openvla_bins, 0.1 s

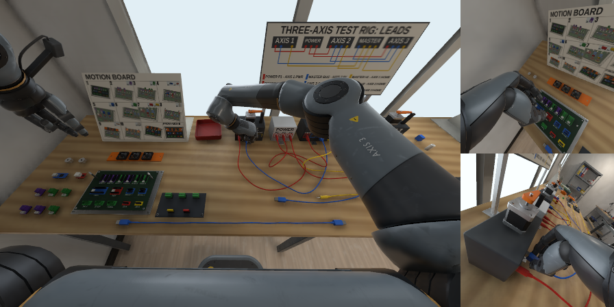R 76 -66 706, 6 52 85, 100 -3 -5, 7, tips 18 35 124, 25 59 125, 6 57 125, -14 43 56. L -398 -62 401, 25 62 75, 88 18 -44, 20, tips 16 -28 124, 25 -65 124, 6 -65 124, -13 -41 66. Base. Camera 558, 0 -62 -78

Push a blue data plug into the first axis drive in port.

128 128 127 128 128 128 0 128 128 128 128 128 128 128 128 128 128 128 128 128 128 128 128 128 128 52 128 128 128 128 128 128 128 128 128 128 128 128 128 128 128
